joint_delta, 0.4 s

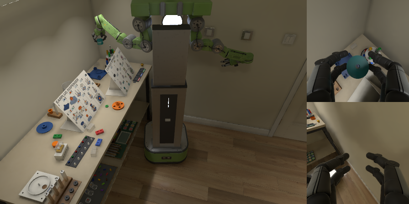R joints 88 8 61 6 101 -141 21, 264 -547 160, 67 51 -54, 60 -80 0, 40, tips 18 -28 147, 18 28 146, -18 28 146, -18 -28 147. L joints 62 -17 91 47 54 -112 99, 393 621 355, 48 28 -83, 49 -87 0, 48, tips 18 32 146, 18 -32 147, -18 -33 146, -18 33 147. Torso joints 820. Base. Camera -1484 116 1150, 77 0 -64, 0 -100 -1

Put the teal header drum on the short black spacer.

R500499515484498502497501t500501500i500500500m500500500r500500499 L439496448524524517431501t500500500i500500500m500517497r500485497 T496 B500500500
